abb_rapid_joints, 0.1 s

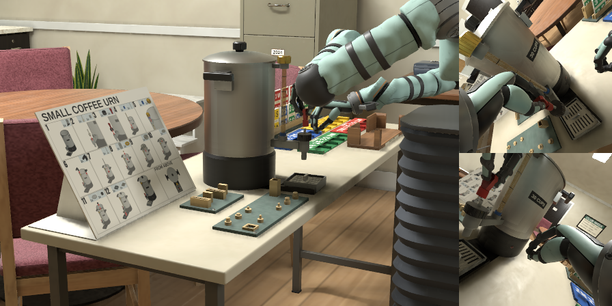R joints 23 45 -53 114 -4 -45 92, 451 -94 132, 38 38 -84, 86 18 48, 0, tips 11 37 105, 21 40 102, 2 41 103. L joints 54 29 -59 116 69 -132 132, 431 42 207, 2 0 -100, -99 -13 -2, 3, tips 12 -30 104, 20 -45 106, 4 -46 105. Torso joints 310. Base. Camera -286 1744 548, 47 -85 -24, -88 -48 0
T_ROB_R: MoveAbsJ [22.7,44.9,-53.3,114.5,-3.6,-44.8,91.8], vmax, fine, tool0;
T_ROB_R: g_MoveTo 0.0;
T_ROB_R: Set_thumb [10.8,36.9,104.6];
T_ROB_R: Set_index [20.6,39.6,101.9];
T_ROB_R: Set_middle [2.3,41.4,103.2];
T_ROB_L: MoveAbsJ [53.9,28.6,-59.5,116.5,68.9,-131.5,132.0], vmax, fine, tool0;
T_ROB_L: g_MoveTo 2.7;
T_ROB_L: Set_thumb [11.8,-30.1,104.1];
T_ROB_L: Set_index [19.8,-44.7,105.9];
T_ROB_L: Set_middle [4.3,-46.2,105.3];
Set_torso [309.8];
Set_base [0.0,0.0,0.0];

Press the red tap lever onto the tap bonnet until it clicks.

T_ROB_R: Set_thumb [10.7,35.6,104.3];
T_ROB_R: Set_index [21.0,39.4,101.1];
T_ROB_R: Set_middle [2.8,41.0,102.8];
T_ROB_L: MoveAbsJ [52.7,28.8,-61.0,116.7,63.4,-128.2,131.2], vmax, fine, tool0;
T_ROB_L: g_MoveTo 0.0;
T_ROB_L: Set_thumb [14.3,-45.7,98.5];
T_ROB_L: Set_index [18.0,-35.7,102.4];
T_ROB_L: Set_middle [4.2,-38.3,101.4];
